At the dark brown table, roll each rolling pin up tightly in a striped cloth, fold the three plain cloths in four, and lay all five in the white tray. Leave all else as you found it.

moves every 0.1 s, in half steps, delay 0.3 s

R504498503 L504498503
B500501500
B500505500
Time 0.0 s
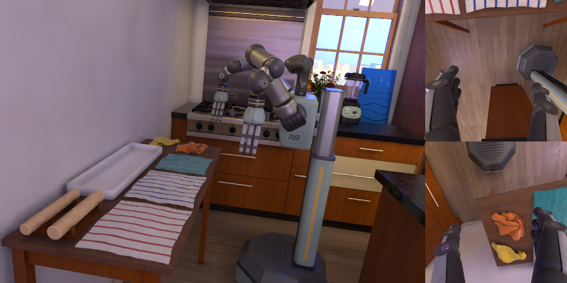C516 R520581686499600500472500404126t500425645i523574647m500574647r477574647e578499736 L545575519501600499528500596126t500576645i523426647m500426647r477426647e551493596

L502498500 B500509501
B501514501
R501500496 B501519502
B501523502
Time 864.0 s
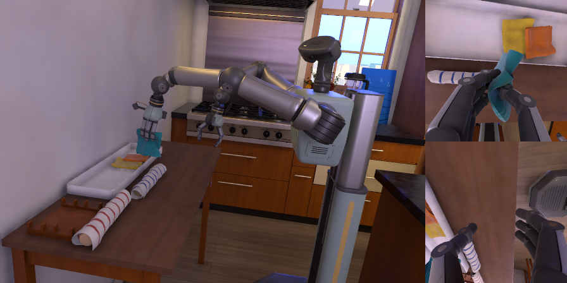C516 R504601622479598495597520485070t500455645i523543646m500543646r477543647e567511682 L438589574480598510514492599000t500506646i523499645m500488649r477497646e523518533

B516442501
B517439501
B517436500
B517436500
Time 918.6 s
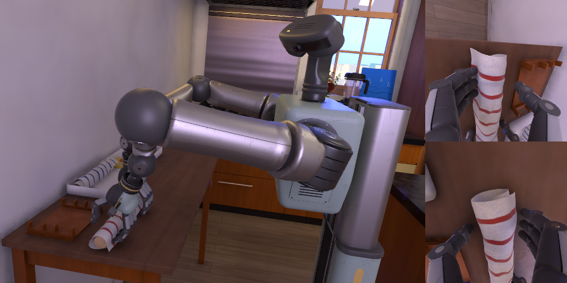C516 R442629487500600500599500485084t500449645i523550647m500550647r477550647e493529533 L436625442458591506410458513066t500543645i523459646m500459647r477459647e477526373

R502500500t500504500i500497500m500497500r500497500 L500502500499500494500
Rt500506500i500495500m500495500r500495500 L498506500498500488500
L496508499498500486500
R502502500t500503500i500495500m500495500r500495500 L498508502498500486500
Ri500495500m500495500r500495500 L498508502498500486500
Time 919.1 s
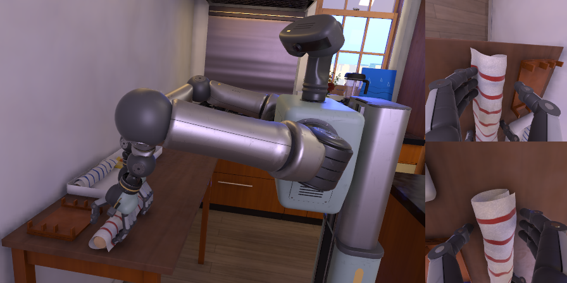C516 R442629487500600500599500485082t500450645i523549647m500549647r477549647e493529533 L436626442461592506409461513066t500543645i523459646m500459647r477459647e477527374

R502500500t500501500 L498508500498500486500e495502520
R502500500t500502500i500497500m500497500 L496506499498500486500
Rt500503500 L496506499498500484500
R502500500t500502500r500499500 L498508500496500483500
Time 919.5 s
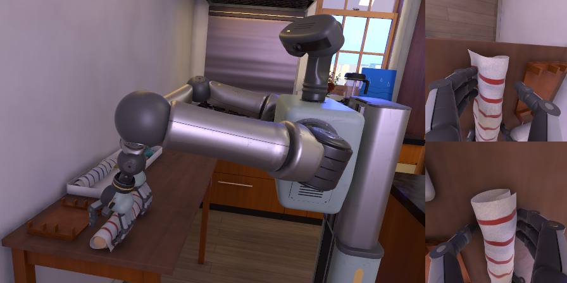C516 R442630487500600500599500485072t500453645i523543647m500543647r477543647e493529533 L435628443472596504405472514066t500543645i523459646m500459647r477459647e476527376

R502500500t500506500i500497500m500497500r500496500 L498506502496500483500
R502500500t500501500i500499500m500499500r500499500 L498506502498500484500
R502500500t500501500 L498508500498500484500
Ri500501500m500501500r500502500 L498508500498500484500
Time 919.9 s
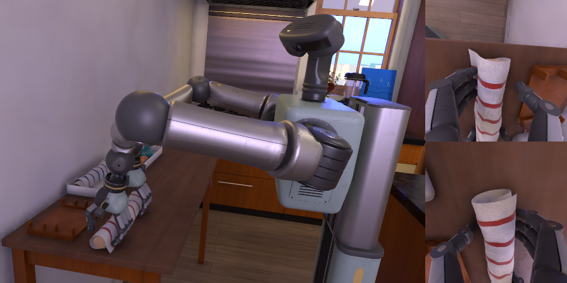C516 R442630487500600500599500485068t500455645i523541647m500541647r477541647e493529533 L434630443484599502402484514066t500543645i523459646m500459647r477459647e475528381

R502500500 L498506500498500484500
R502500500r500501500 L500504500
L502502500
L504500501500500500500i500500501
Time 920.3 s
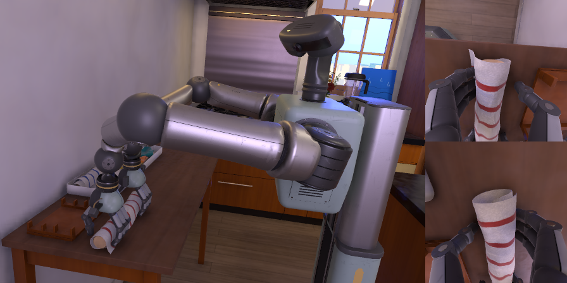C516 R442631487500600500599500485066t500457645i523540647m500540647r477540647e493529533 L433631443497600501401497514066t500543645i523459646m500459647r477459647e474530386

hold
hold
hold
Rt500502500i500498500m500498500r500498500 L504500499t500498500i500502500m500502500r500502500
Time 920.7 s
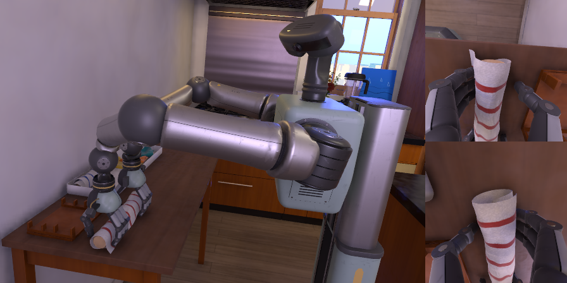C516 R442631487500600500599500485066t500457645i523541647m500541647r477541647e493530533 L434632443500600500401500514066t500543645i523459647m500459647r477459647e474531387

R504498499t500506500i500494500m500494500r500494500 L506498499t500494500i500505500m500506500r500506500
Rt500509500i500491500m500491500r500491500 L508498499t500491500i500509500m500509500r500509500
Rt500511500i500489500m500489500r500489500 L510498499t500489500i500511500m500511500r500511500
Rt500512500i500488500m500488500r500488500 L510498499t500488500i500512500m500512500r500512500
R504500501t500512500i500488500m500488500r500488500 L508498499t500488500i500512500m500512500r500512500
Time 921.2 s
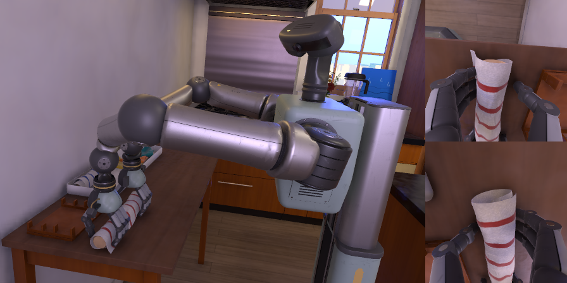C516 R442631487500600500599500485057t500461645i523536647m500536647r477536647e493529533 L434632443500600500401500514058t500539645i523462647m500463647r477464647e474531386

Rt500512500i500488500m500488500r500488500 L508500499t500488500i500513500m500512500r500512500
Rt500504500i500495500m500495500r500495500 L506500499t500499500i500513500m500512500r500512500
Rt500508498i500495498m500495498r500496498 L504500499t500492498i500504499m500504499r500504499
Rt500515496i500492497m500492497r500493497 Lt500484495i500506497m500507497r500507497
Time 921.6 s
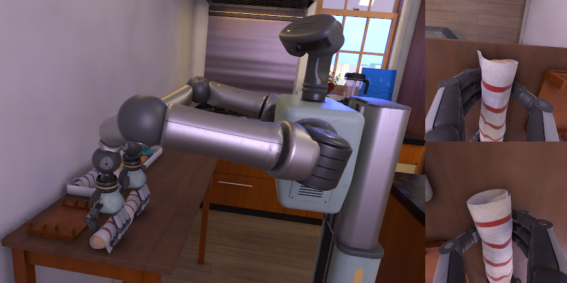C516 R442631487500600500599500485039t500469646i523526648m500526647r477526647e493529533 L436632442500600500401500514040t500531646i523473647m500473648r477474647e474530385

Rt500518495i500491497m500491497r500491497 Lt500479494i500507497m500508497r500508497
hold
hold
hold
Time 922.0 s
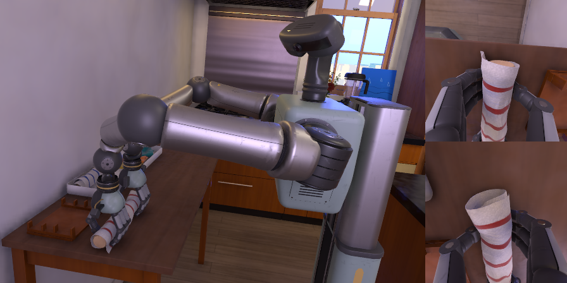C516 R442631487500600500599500486038t500470646i523525647m500525647r477525647e493529533 L436632442500600500401500514037t500530645i523476647m500475647r477476647e474531385

R502498500500500500500
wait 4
R502496500 L502496500
R502492500 L502492500500500502500
R502490500500500502500 L502490500
R502488500 L502488500
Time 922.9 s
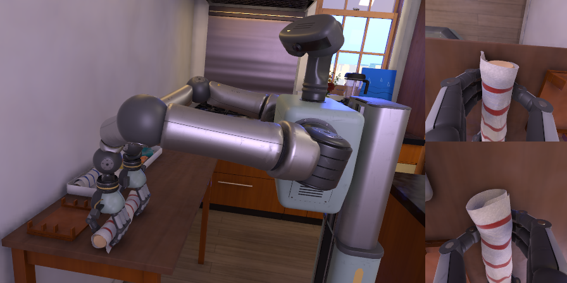C516 R442631487500600500599500486037t500470645i523525647m500525647r477525647e493529533 L436632442500600500401500514036t500530645i523476647m500475647r477476647e474530385

R502488500500500502500 L502488500502500502500
R502486500500500502500 L502486500
R500486500 L500484500499500504500
R498484502501500504500 L500484500499500504500
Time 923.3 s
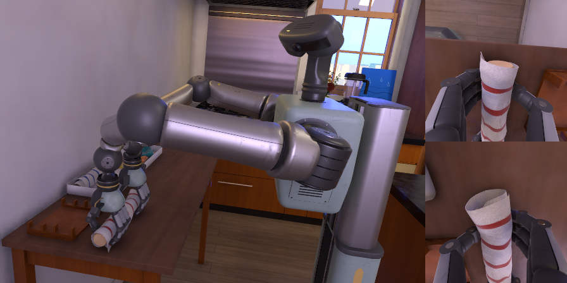C516 R442629487499600500599501486037t500470645i523525647m500525647r477525647e493528534 L436630442499600500401499514036t500529645i523476647m500476647r477476647e474529384

R498482502 L500484500501500504500
R498480502499502504500 L498480500501500504500
R498480500499502506500 L496478499499500504500
R496480501501500506500 L496478501499500506500
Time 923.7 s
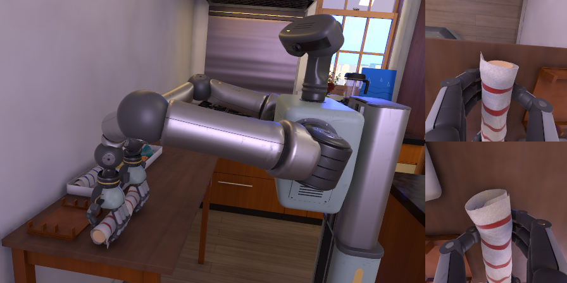C516 R441626487497600501599503486037t500471645i523525647m500525647r477525647e494526534 L436628442497600500401497514035t500529645i523475647m500476647r477476647e475528383

R496478501501500504500 L496476501501500506500
R496476501501500504500 L496478499501500504500
R498484500 L498486500
L502494500500500502500
